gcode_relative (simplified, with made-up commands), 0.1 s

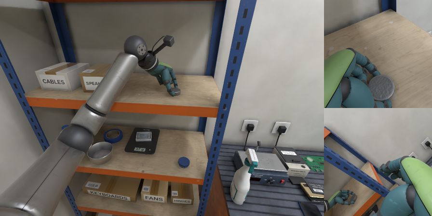R 423 -116 571, 31 93 -18, 94 -33 -10, 96, tips 15 -12 123, 21 106 124, 4 106 125, -13 107 122, -28 104 102. L 670 259 390, 7 -45 -89, -99 -15 0, 28, tips 15 -16 124, 15 -74 125, 6 -45 63, -11 -43 56, -22 -42 51. Camera 131 41 630, 78 39 -49, 45 -89 0

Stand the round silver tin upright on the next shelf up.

T2 G91 G1 X0.1 Y-0.1 Z2.2 A0.0 B0.0 C0.0 S29.2
